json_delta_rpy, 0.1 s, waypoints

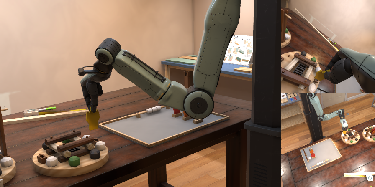R 515 227 1106, 6 -3 -100, 97 -23 7, 0, tips 19 46 148, 22 67 150, 8 54 76, -14 51 67. Base. Camera -618 1059 1504, 70 -67 -25, -70 -71 -5

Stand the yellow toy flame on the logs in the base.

{"arm": {"position": {"x": 11.8, "y": 81.6, "z": -13.1}, "rotation": {"roll": 0.2, "pitch": -0.1, "yaw": 0.4}, "thumb": {"thumb_x": 2.0, "thumb_y": 17.4, "thumb_z": -6.3}, "index": {"index_x": 2.9, "index_y": -17.4, "index_z": -6.7}, "middle": {"middle_x": 0.0, "middle_y": -0.9, "middle_z": 0.5}, "ring": {"ring_x": 0.0, "ring_y": -0.4, "ring_z": 0.2}}}
